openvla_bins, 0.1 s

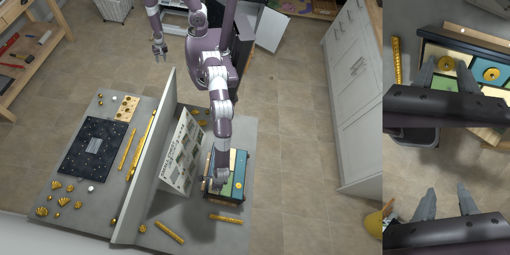R -217 -486 1534, -4 49 87, -91 34 -23, 43. L 128 304 1139, -3 49 87, 13 -86 49, 44. Base. Camera 1255, 3 -49 -87

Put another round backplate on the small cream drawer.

128 128 128 128 128 128 116 128 128 128 128 128 128 122 128 128 128
